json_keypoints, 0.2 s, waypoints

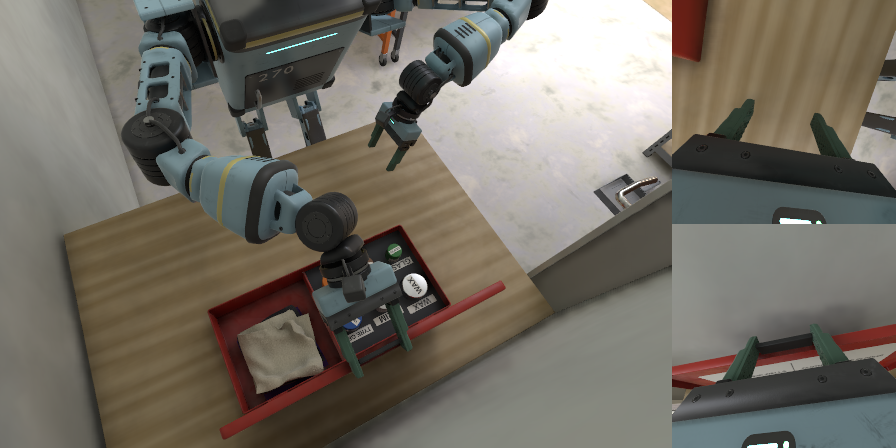R 812 -166 1130, 86 1 -52, 1 -100 -1, 70. L 377 121 919, 8 -34 -94, -100 -3 -7, 80. Base. Camera 838 -279 1690, -38 24 -89, 44 90 5
{"right": {"points": [709.2, -167.0, 1191.9, 811.4, -120.6, 1130.2, 812.3, -210.8, 1129.7]}, "left": {"points": [367.6, 161.4, 1031.9, 327.6, 119.6, 915.6, 426.8, 122.5, 923.0]}, "base": [0.0, 0.0, 0.000]}

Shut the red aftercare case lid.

{"right": {"points": [681.9, -168.2, 1196.2, 784.5, -124.4, 1134.5, 784.5, -210.4, 1133.4]}, "left": {"points": [367.1, 161.1, 1032.2, 327.2, 119.3, 915.8, 426.4, 122.3, 923.3]}, "base": [0.0, -0.1, 0.000]}
